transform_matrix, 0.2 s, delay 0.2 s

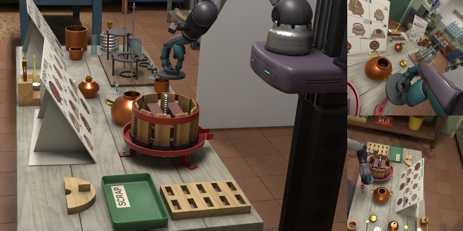R 358 -211 197, 0 0 -100, 45 -89 0, 26, tips 15 26 124, 25 68 126, 6 66 125, -10 43 56, -22 42 51. Base. Camera 832 1543 799, -25 -89 -39, -97 24 6
matrix: 0.893 0.451 0.000 0.358 0.451 -0.893 -0.003 -0.211 -0.001 0.003 -1.000 0.197; gripper: 0.026; thumb: 0.015 0.026 0.124; index: 0.025 0.068 0.126; middle: 0.006 0.066 0.125; ring: -0.010 0.043 0.056; little: -0.022 0.042 0.051
base: 0.000 0.000 0.000

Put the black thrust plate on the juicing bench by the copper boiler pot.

matrix: 0.980 0.199 -0.002 0.331 0.199 -0.980 -0.012 -0.290 -0.004 0.012 -1.000 0.134; gripper: 0.011; thumb: 0.021 0.068 0.104; index: 0.020 0.041 0.115; middle: 0.006 0.048 0.116; ring: -0.011 0.043 0.056
